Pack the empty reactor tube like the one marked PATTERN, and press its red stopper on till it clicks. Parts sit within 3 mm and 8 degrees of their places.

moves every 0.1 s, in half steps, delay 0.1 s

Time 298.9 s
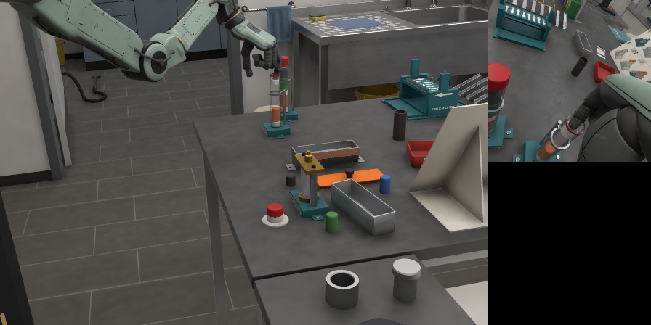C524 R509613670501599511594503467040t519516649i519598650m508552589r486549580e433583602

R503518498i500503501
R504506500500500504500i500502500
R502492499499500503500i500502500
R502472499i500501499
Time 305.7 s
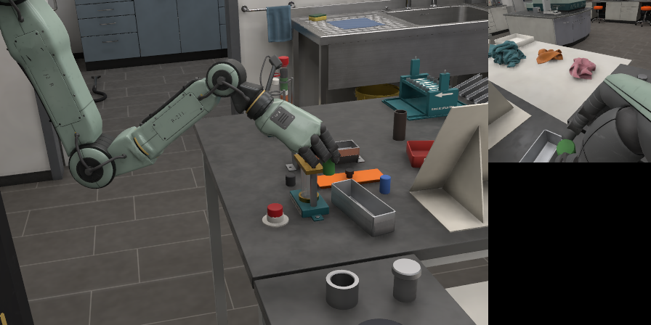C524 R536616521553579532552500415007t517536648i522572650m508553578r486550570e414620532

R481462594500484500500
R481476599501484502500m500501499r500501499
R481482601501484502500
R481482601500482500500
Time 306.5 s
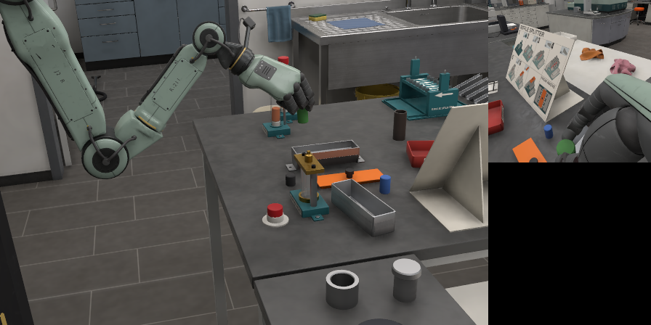C524 R527603568543579544572499430007t517536648i522572650m508554576r486552568e417619543

R480484600500482500500
R480482600500484500500
R481482601501484502500
R481482601501482502500
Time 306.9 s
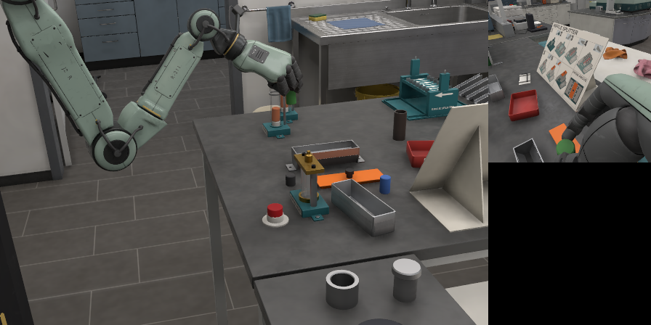C524 R522599591537579548580499440008t518536648i522572650m508554576r486552568e419617550

R481482601502482499500
R480482600502484499500t510542481
R480482600501484502500
R480482600501484502500
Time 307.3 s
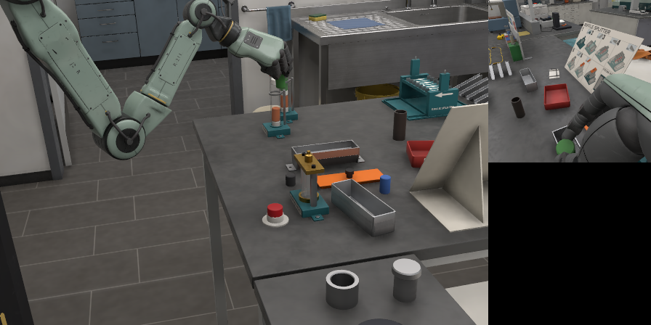C524 R518596611532579552586499449008t519536648i522572650m508554576r486552568e422615557

R482484600500484500500
R482486600500488500500
R482488600502492499500
R488500602
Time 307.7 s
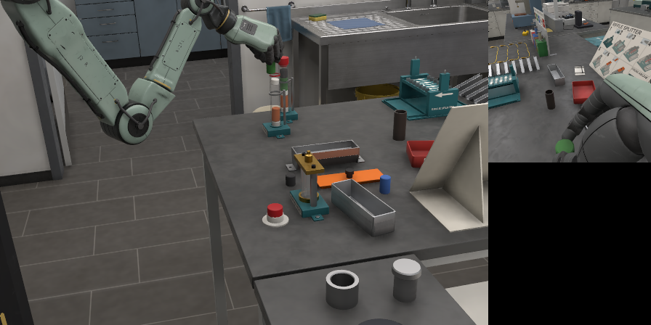C524 R513593634526579555590499457008t521536649i521572650m508554576r486552568e425610568

R495516598
R503528576501498502500
R507530550
R507518522
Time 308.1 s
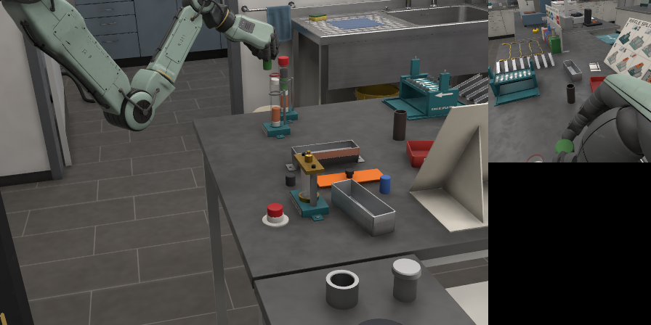C524 R512597654525579555591500459008t521536649i521572650m508554576r486552568e425606578

R502506503502500499500
hold
hold
hold
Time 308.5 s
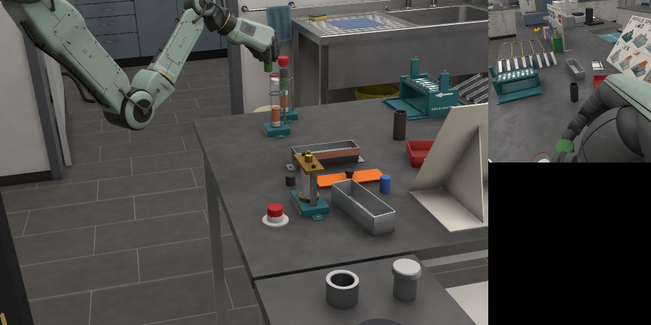C524 R513598655525579556591500459008t521536649i521572650m508554576r486552568e425606578

hold
R511504521499500498500
R519506542498500497500
R521512546498500497500
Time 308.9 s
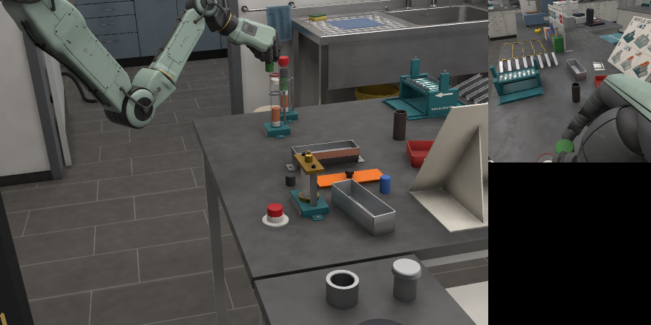C524 R514599659526579556591499459008t521536649i521572650m508554576r486552568e425605579

R517516539498500497500
R509516523
R503512508
R500512500
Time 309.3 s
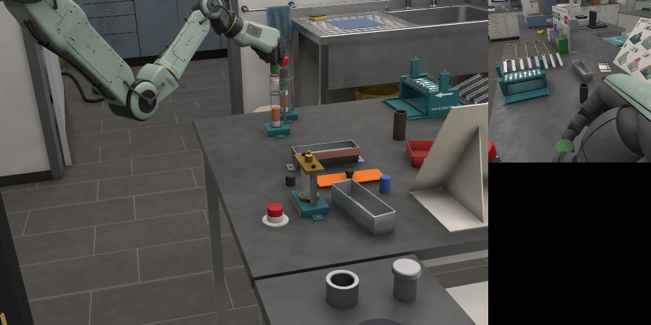C524 R518603666527579555591497459008t521536649i521572650m508554576r486552568e427602584

R500514500
R500516500
R500516500
R500520500498500501500
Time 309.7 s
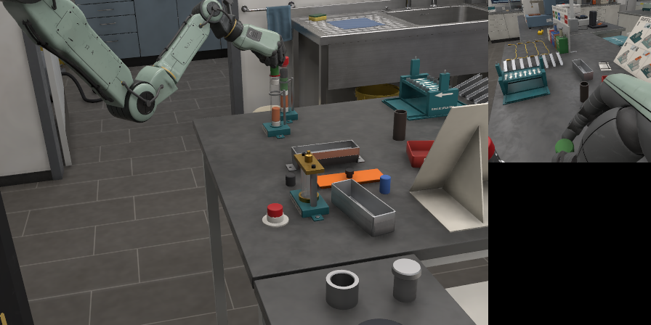C524 R518605665527579555591497459008t522536649i521572650m508554576r486552568e426603583

R501524502
R501528502
R501528502t503542481
R499528503
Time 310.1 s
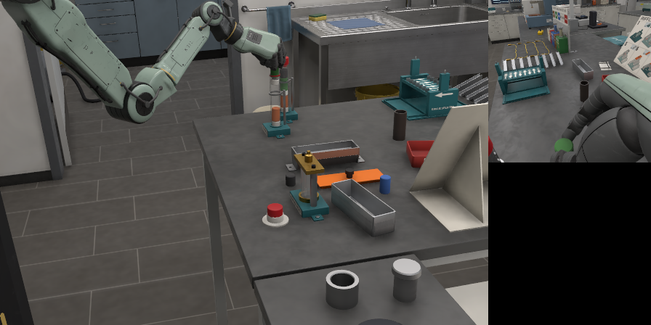C524 R518607665528579555591496459008t524536648i521572650m508554576r486552568e426603582

R499524503
hold
hold
R499510503t500522493i504477492
R499502503498500501500t500499500i500499500
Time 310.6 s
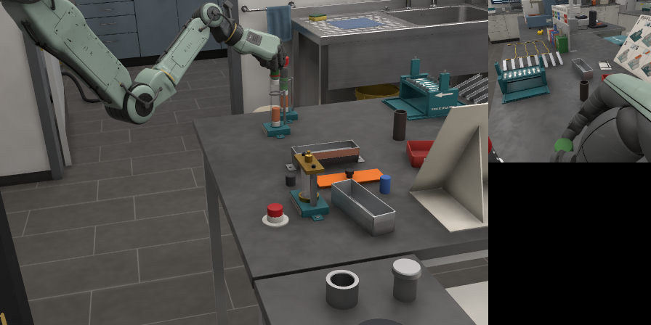C524 R518607665528579555591496459008t524536648i521572650m508554576r486552568e426603582

R499502503i500501500
hold
Rt501500500
R500498500t500499500i500500499
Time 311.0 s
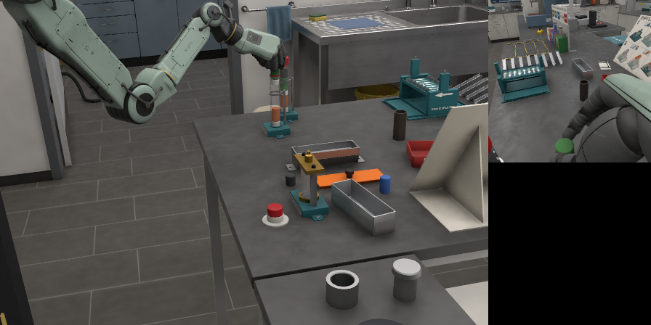C524 R518607665528579555591496459011t524534649i521575651m508554576r486552568e426603582

R500482500t500496499i499504499m500500501r500500501
R498466501498500501500t497492500i498509499m500501504r500498505
R494466506490500506500t497491500i498512500m500500506r500497508
R492476510480500513500t497491500i499512500m500497507r500497508
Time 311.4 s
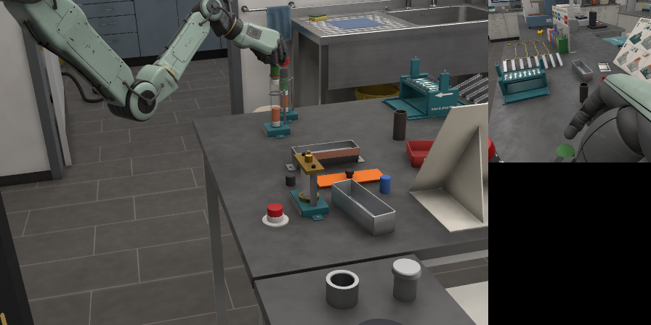C524 R517602666526581552591497459022t522527648i520583650m508554580r486550572e428600585

R490486514475500516500t498491500i500510500m500498507r500499506
R488492515475500516500t498491500i500509500m499500506r500500504
R487496513473500517500t499494500m499501505
R487496513473500517500i500503500r500500502
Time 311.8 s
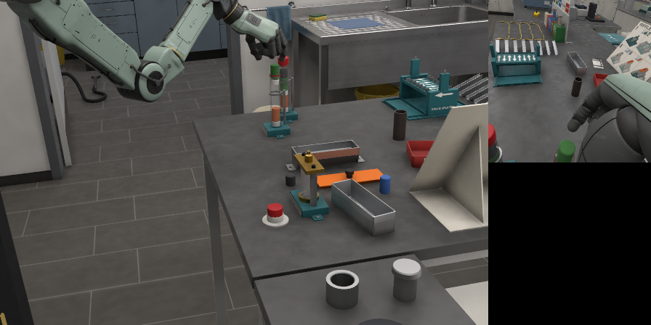C524 R514600668515593535591500460038t520517648i519595650m508553588r486549579e432590595

R487494513473500517500
R487496513475500516500
R485498514478500514500
R482500513481498512500
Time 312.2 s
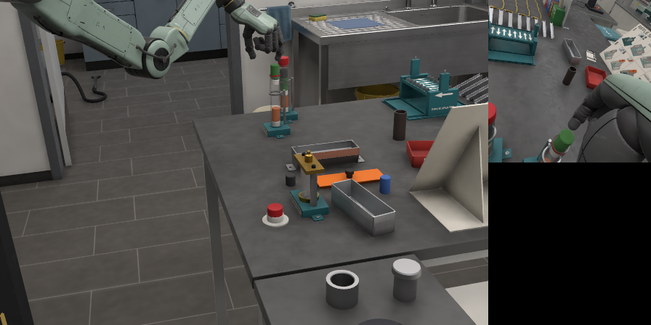C524 R511600670505598518591503459038t520516648i520596650m507553589r486548580e435581603

R488506507488498507500
R497514502497500502500
R502518499
R502522499501500502500
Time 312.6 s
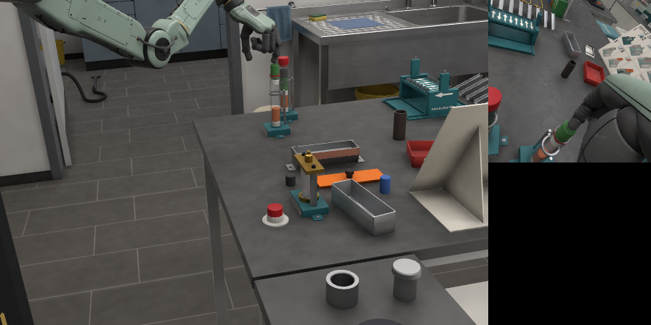C524 R509602671501599511591504459038t520516648i520595650m507553589r486548580e435577606

R500528500500500504500
R499538498500500507500
R499546498
R497554499499500510500i499499501
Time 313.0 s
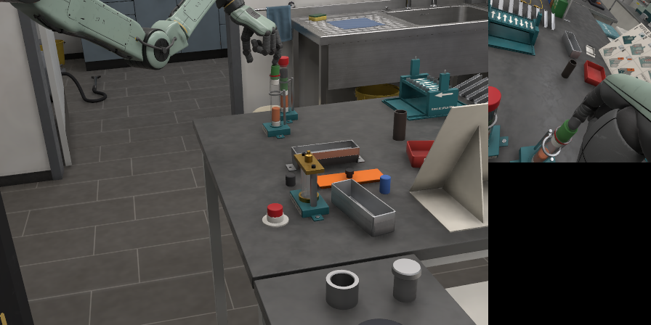C524 R509603671501599512591503459039t520516648i520596649m507553589r486548580e436577606

R496564500
R496568500
R497572499
R497572499
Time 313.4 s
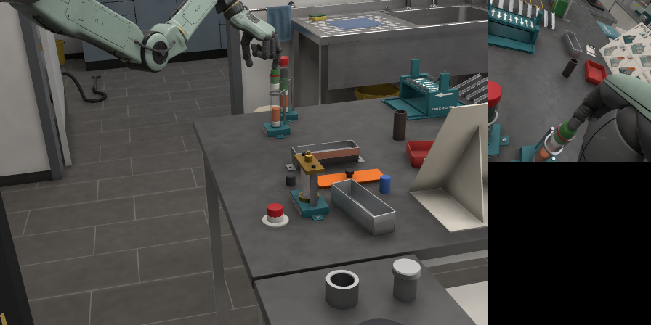C524 R509608671502599511591502459038t520516648i520595649m507553589r486548580e435579605

R497570499
R497568499i499502502
R497560499i498503502
R497548499
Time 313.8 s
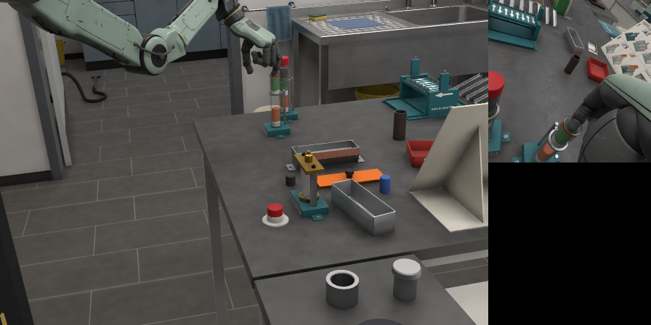C524 R509612671502599511591502459037t520516648i520593650m507553589r486548580e434580604

R497524499498500508500
R499500498499500506500i498505500
R502476499500502504500i498504500
R502458499
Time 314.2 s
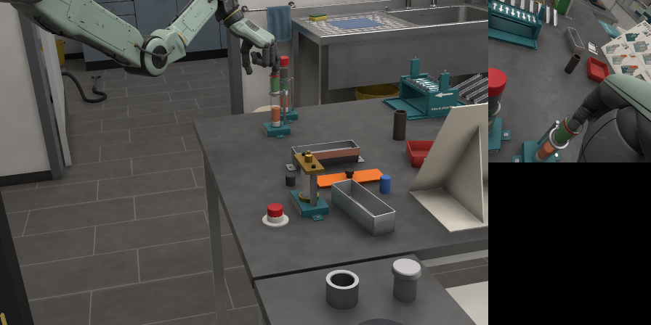C524 R509612671502599510591502460039t520516648i518597651m507553589r486548580e434581604

R499464498i501499499
Ri501498499
Ri501498499
hold
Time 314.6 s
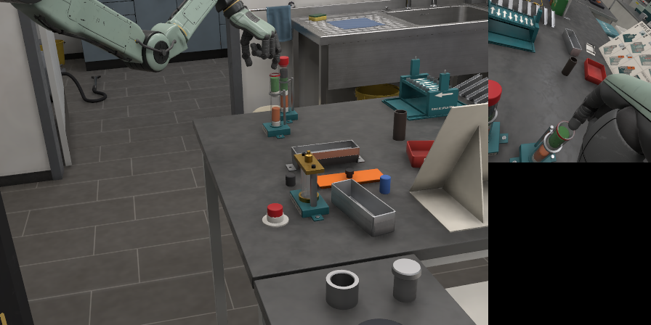C524 R508606671501599511591504459039t520516648i519596650m507553589r486548580e435578606

hold
hold
R499498498
hold
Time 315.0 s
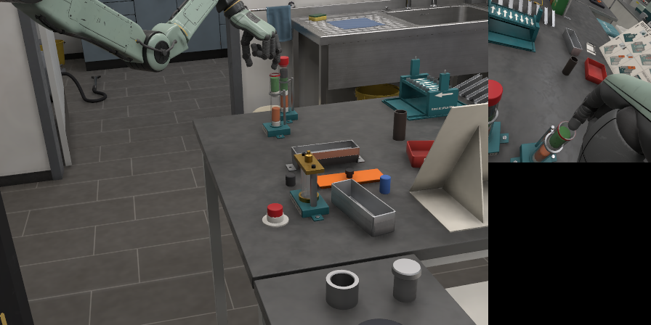C524 R509606671501599511591504459039t520516648i519596650m507553589r486548580e435578606

R500500500
hold
hold
Ri507517500m499498492r500498493
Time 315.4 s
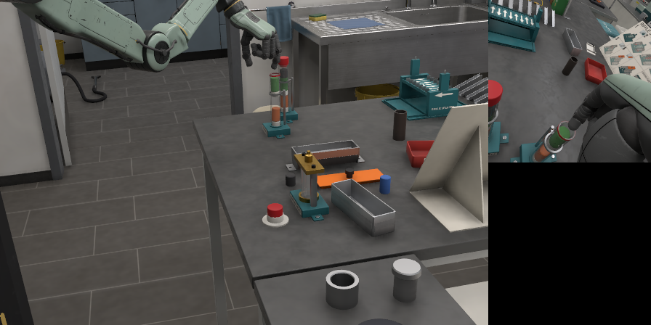C524 R509606671501599511591504459039t520516648i519596650m507553589r486548580e435578606

Ri507513501
Ri507511500m500498492r500498493
Ri503506500m500497494r500498496
Ri501505500
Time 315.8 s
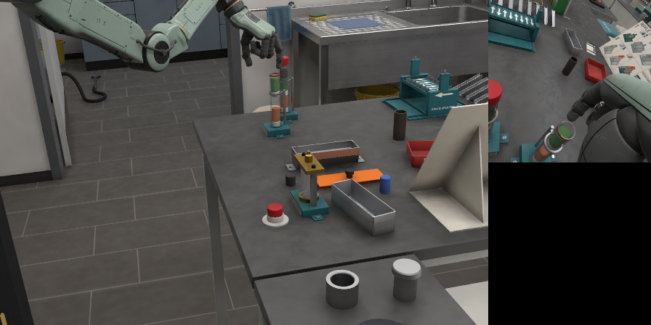C524 R509606671501599511591504459045t520516648i527610650m507550580r486546572e435578606

hold
Ri500504500
Ri500504500
Ri500504500
Ri500505499
Ri500505499
Ri500506499
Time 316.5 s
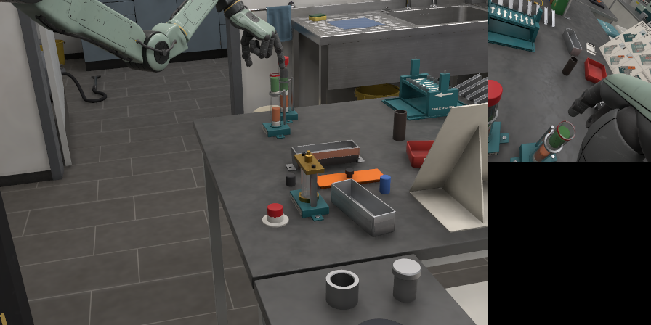C524 R509606671501599511591504459048t520516648i527619650m507548577r486545571e435578606

R499500498500498500500
R491494494503488505500i501505498
R483488487506478513500
R482488483506474517500
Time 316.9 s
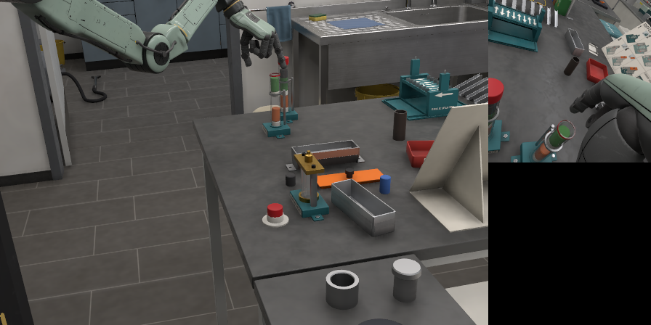C524 R508605671499599512593506463052t520516648i527625649m507548577r486545571e435579604

R485490483506472517500i500501500
R488492484506472517500i500498501
R491496485506472517500i500499501
R493512488506478513500i500501500
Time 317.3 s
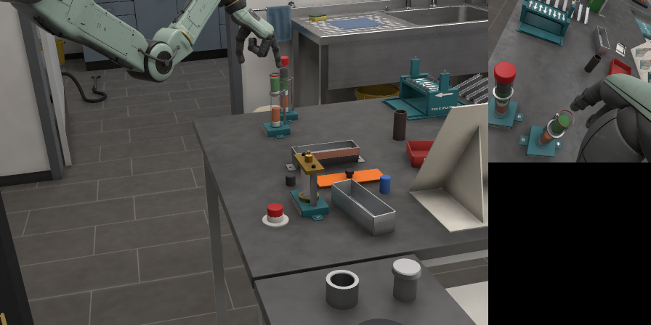C524 R503603667483598514597519483053t520516648i528628648m507548577r486545571e438583599

R495524492504488510500
R498528497501494506500
R500526500
R500526500498500504500
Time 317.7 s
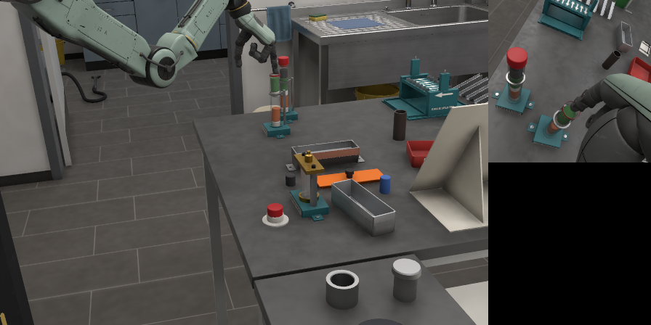C524 R502607665474595515596527495053t520516648i528628648m507548577r486545571e439586595

R497526499498500508500
R496530498497500511500i500502499
R496544498495500515500i499502499
R498558501492500517500
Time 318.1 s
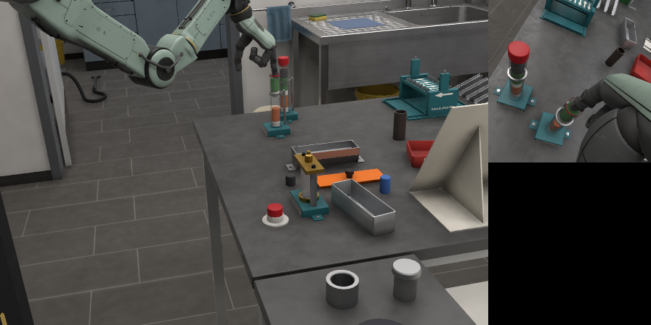C524 R501609665472595514596529496054t520516648i529630647m507548577r486545571e440585595

R499572503490500518500
R499584503489500523500i499501500
R499588503488500526500
R500578500491500527500
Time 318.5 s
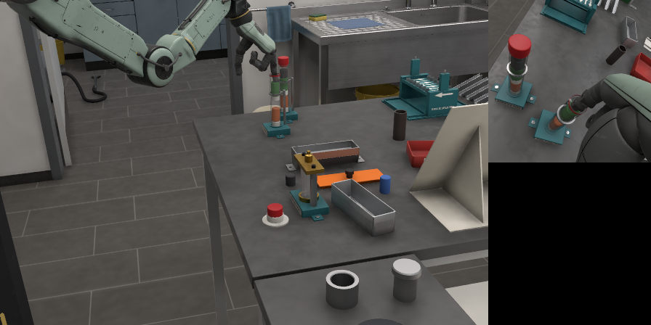C524 R501613665472595512596528495054t520516648i528630647m507548577r486545571e439585596

R499568498491502527500
R499562498494502528500
R499560498494500528500
R500556496
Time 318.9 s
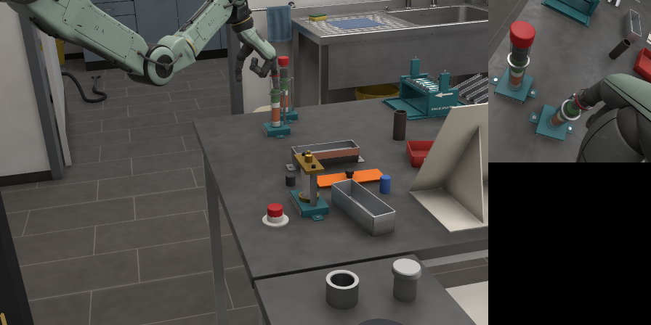C524 R501618666470595509595530494055t520516648i528632646m507548577r486545571e439585596

hold
Ri500499500
R501554497
R501552497
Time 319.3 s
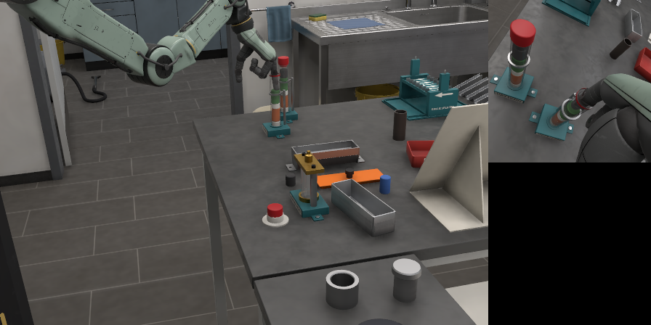C524 R501618666470595509595530494055t520516648i528632647m507548577r486545571e439585596

R503540498495500522500
R506526499498500515500
R507510500500502512500
R506494499501502509500
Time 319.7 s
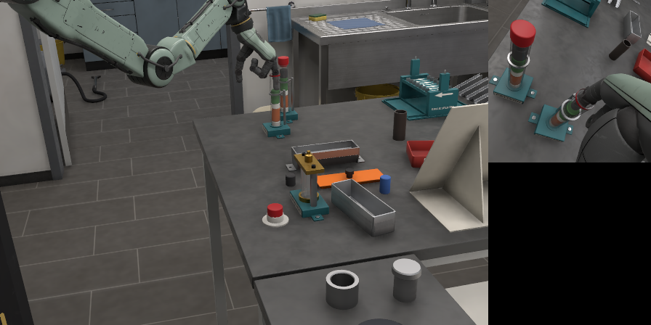C524 R501618666472595509596529494054t520516648i528630647m507548577r486545571e439586596

R505472497505500504500
R501450494508500497500
R500440493508500495500
R500442496508500495500
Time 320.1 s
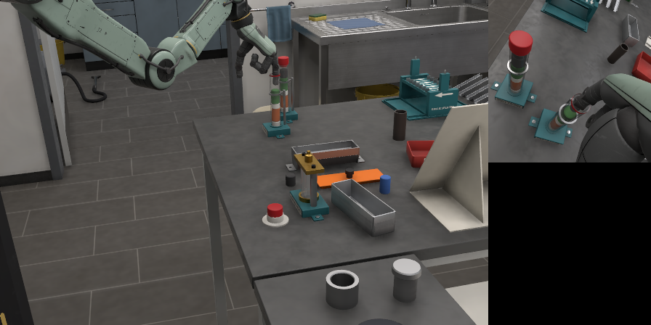C524 R502613666473595512596528495052t520516648i528627648m507548577r486545571e439587595

R500456496508502495500
R498472497507500493500
R497486499504500495500
hold
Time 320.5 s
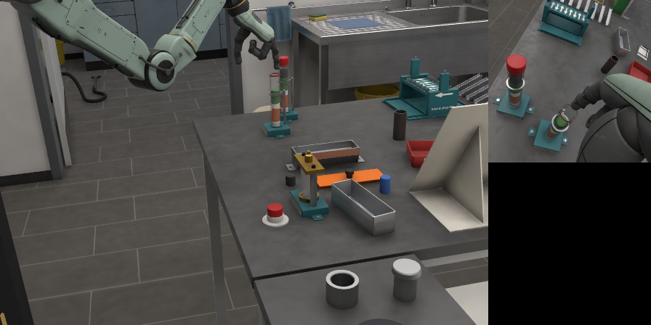C524 R502603665478596519597523497054t520516648i528631647m507548577r486545571e438587594

hold
hold
hold
hold
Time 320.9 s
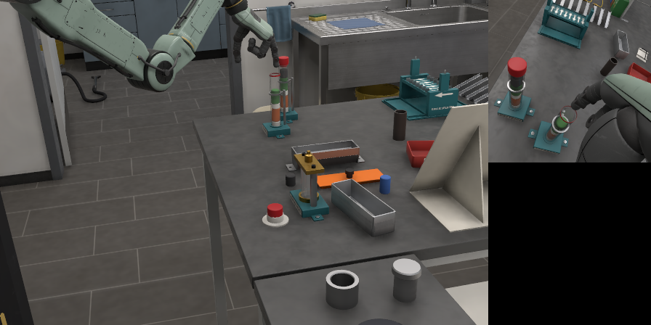C524 R501602665479596519597522497054t520516648i528631647m507548577r486545571e438587594

R503506475502502499500i491484503m501504512r500503509
R505512447502506496500i491480503
R504518427503518493500i493479502
R505518417504528491500i499486501
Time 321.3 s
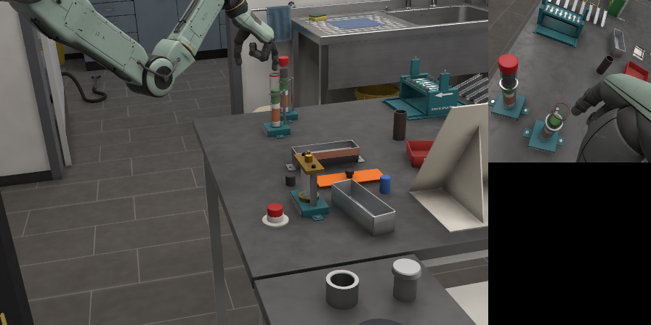C524 R502604659481596520598521495049t520516648i521618649m508551586r487547577e437591591

R506520419505534490500i500489500
R504520427506534487500i500489500m500500501
R505518429503534486500t500502500i500496500
R505518429504536488500t500518498i501483499m500500498r500501498
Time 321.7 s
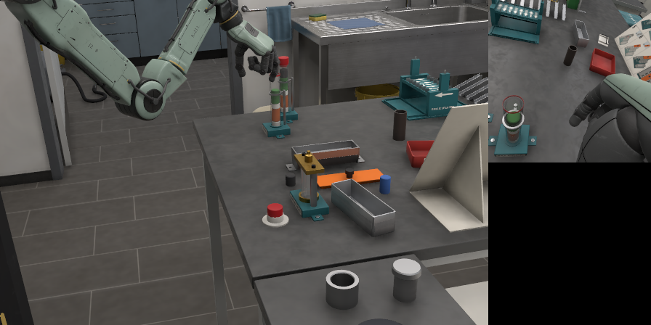C524 R504608640497596529594512469040t520516648i520599650m508552589r486548580e429604578

R505518429504536488500t499500500i500498500m500501500r500501500
R504518427504536488500t500505500i500491500m500500499
R503518430504536488500t500490501i499505501m500500501r500500501
R504520431504534488500
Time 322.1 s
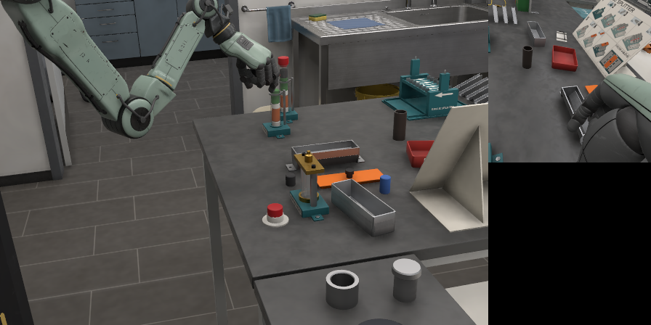C524 R506611626512594531585507448031t519522648i520593650m508553589r486549579e424609571

R504520431503534486500i500504500m500500501
R504518431503536486500t500498500
R504518431504536488500
R504520431504536488500
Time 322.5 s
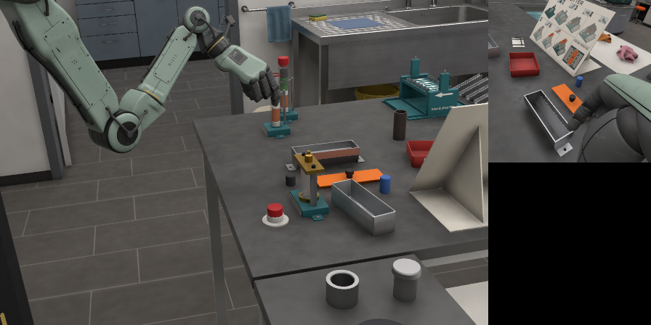C524 R508615608532590529566501425038t520517649i520595650m508552590r486549579e416615562

R504520431506534487500
R503518432506534487500
R504518431504536488500
R506520433504536488500
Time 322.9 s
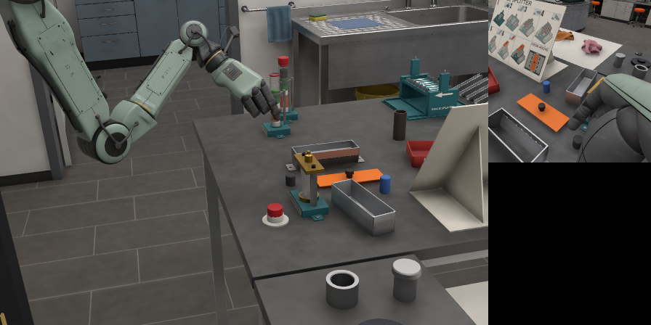C524 R509619595546586524547500411038t520517649i520595650m508553590r486549579e412618556

R503530432504534488500
R502544431504532488500
R499566437502524492500
R496582448500514496500
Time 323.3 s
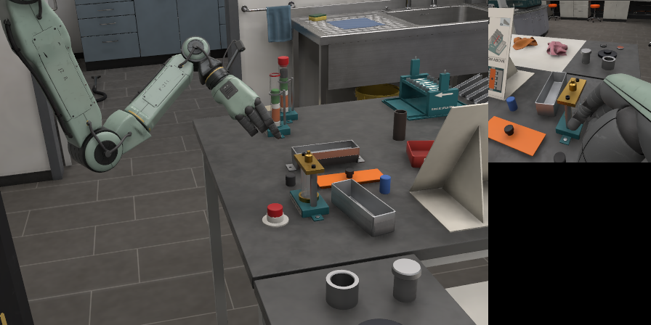C524 R510626579558580513522500402038t520517649i520595650m508553590r486549579e408620550

R494578468
R493562488
R494534499500500500500
R497510499
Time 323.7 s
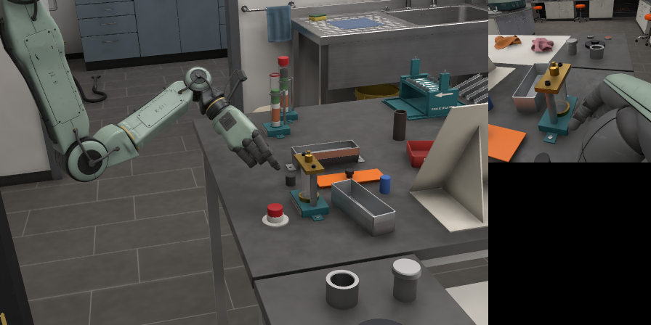C524 R509642571561579510516500401038t520517649i520595650m508553590r486549579e401622544

R500500500
hold
R504500502t500502500i500498500
R522508505t500506500i500495500
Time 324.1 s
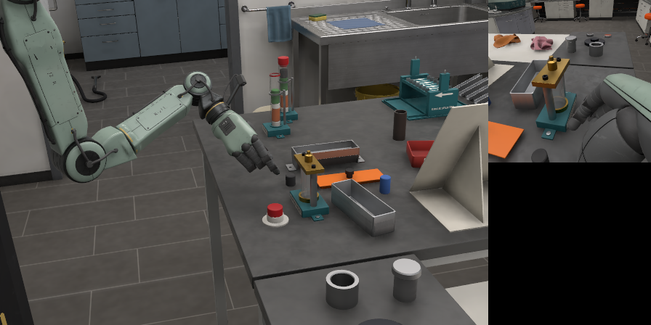C524 R509643571561579510516500401038t520517649i520595650m508553590r486549579e401622544

R539518506
R545530508i500495500
R543536509t500504500i500495500
R526534505i500495500
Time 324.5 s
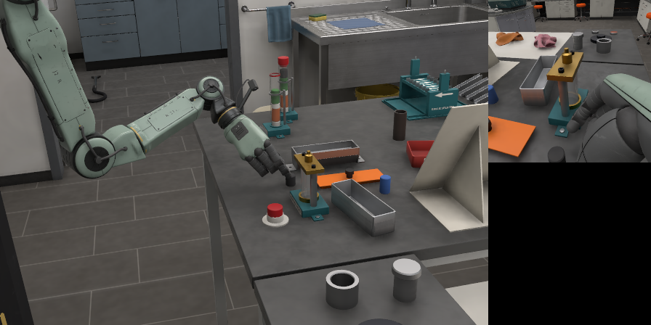C524 R517649572561579509516500401030t520522649i520590650m508553590r486549579e405621546

R511528503t500503500i500495500
R503516501t500504500i500495500
R500504500t500504500i500495500
Rt500504500i500495500
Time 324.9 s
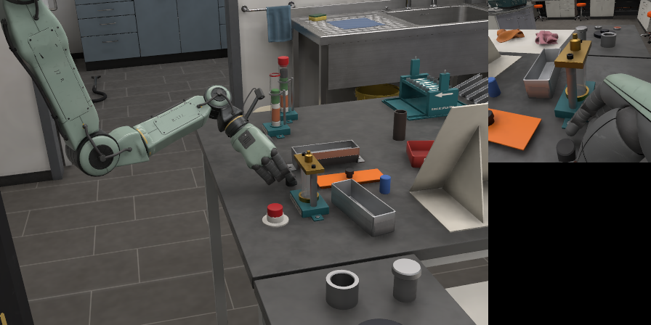C524 R520654573561579510516500401023t520526649i520584650m508552590r486549579e408620548

Rt500504500i500495500
Rt500504500i500495500
Rt500504500i501495500
Rt500504500i501495500
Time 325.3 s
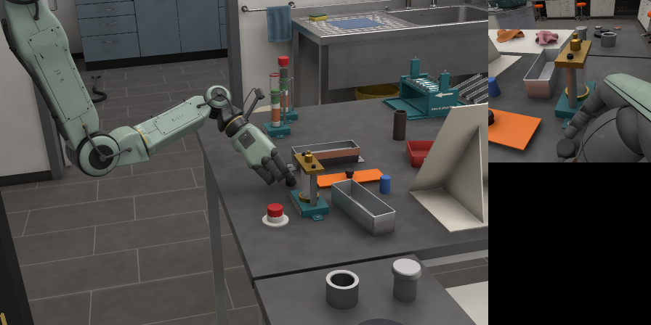C524 R520654573561579510516500401015t520531649i520579650m508552590r486549579e408620548

Rt500505500i501495500
Rt500505500i500495500
Rt500506498i500493498
Rt502522493i504478492m500500497r500500497
